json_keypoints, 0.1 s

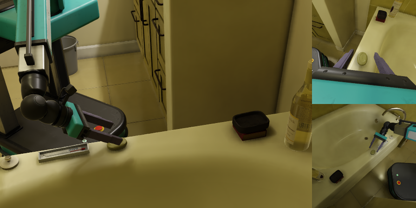R 561 -229 63, 43 66 -61, 84 -54 0, 82. Camera 1225 -916 814, -48 67 -57, 83 56 -4
{"arm": {"points": [509.6, -308.9, 136.9, 518.4, -201.9, 63.0, 603.8, -257.0, 63.3]}}

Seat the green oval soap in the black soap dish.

{"arm": {"points": [507.7, -311.6, 135.9, 515.7, -204.7, 61.8, 601.3, -259.4, 61.7]}}
